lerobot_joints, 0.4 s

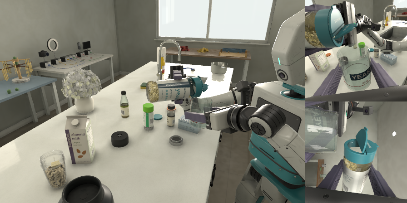R joints 68 25 -30 94 -83 41 -108, 572 10 460, 37 91 19, -2 -20 98, 63. L joints 83 39 -50 99 -66 60 -20, 486 -12 355, 16 -92 -35, -99 -17 0, 70. Torso joints 373. Base. Camera 818 551 686, -26 -87 -41, -96 30 -1
{"right_j1.pos": 68.1, "right_j2.pos": 24.9, "right_j3.pos": -30.3, "right_j4.pos": 94.2, "right_j5.pos": -83.0, "right_j6.pos": 40.9, "right_j7.pos": -107.9, "right_grip.pos": 49, "left_j1.pos": 83.3, "left_j2.pos": 38.6, "left_j3.pos": -49.8, "left_j4.pos": 99.0, "left_j5.pos": -66.3, "left_j6.pos": 60.1, "left_j7.pos": -20.1, "left_grip.pos": 55, "t1.pos": 372.9, "forward.pos": 0.0, "left.pos": 0.0, "turn_left.pos": 0.0}

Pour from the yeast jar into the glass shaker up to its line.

{"right_j1.pos": 64.6, "right_j2.pos": 20.7, "right_j3.pos": -25.2, "right_j4.pos": 93.1, "right_j5.pos": -77.2, "right_j6.pos": 41.7, "right_j7.pos": -131.3, "right_grip.pos": 41, "left_j1.pos": 83.3, "left_j2.pos": 38.6, "left_j3.pos": -49.8, "left_j4.pos": 99.1, "left_j5.pos": -66.3, "left_j6.pos": 60.1, "left_j7.pos": -20.0, "left_grip.pos": 48, "t1.pos": 373.0, "forward.pos": -0.2, "left.pos": -0.1, "turn_left.pos": 0.0}
